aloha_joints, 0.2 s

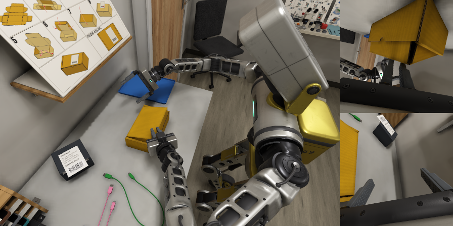R joints 59 40 -57 90 -107 36 -74, 620 -95 166, 64 64 -42, 54 0 84, 110. L joints 96 54 -124 123 -32 -16 -65, 452 56 123, 54 -77 -34, 82 58 0, 15. Torso joints 384. Base. Camera 301 491 770, 14 -64 -75, -96 -26 5
[1.669, 0.942, -2.158, 2.148, -0.561, -0.286, -1.140, 0.13, 1.036, 0.703, -0.998, 1.577, -1.870, 0.627, -1.296, 1.00, 0.384, 0.000, 0.000, 0.000]

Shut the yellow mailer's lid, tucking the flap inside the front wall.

[1.542, 0.937, -2.101, 2.104, -0.649, -0.291, -1.126, 0.13, 1.050, 0.808, -0.986, 1.657, -1.752, 0.789, -1.230, 1.00, 0.384, 0.000, 0.000, 0.000]
